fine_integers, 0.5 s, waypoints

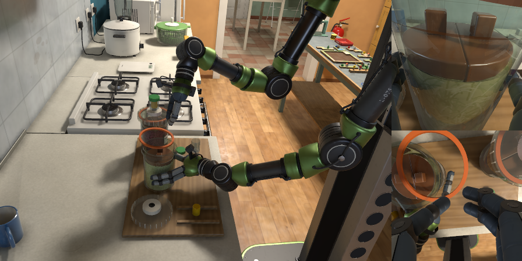R 591 -118 222, 24 -3 -97, -8 -100 1, 16, tips 0 -17 145, 12 16 147, -12 16 147. L 637 -36 83, 97 -19 -16, -19 -98 0, 126, tips 0 72 145, 12 -71 147, -12 -71 146. Base. Camera 669 843 774, -14 -84 -53, -99 13 6
59119,-11836,22230,30930,-1255,3770,1581,0,-1712,14534,1151,1580,14658,-1152,1578,14665,63688,-3632,8294,22865,-2261,19534,12610,0,7216,14543,1151,-7128,14670,-1151,-7147,14644,0,0,0

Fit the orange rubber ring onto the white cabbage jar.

58176,-11640,22260,31412,-6478,1781,1609,0,-1698,14549,1151,1643,14653,-1151,1566,14619,63693,-3634,8298,22864,-2257,19533,12610,0,7265,14579,1152,-7103,14657,-1151,-7081,14649,-11,2,-1
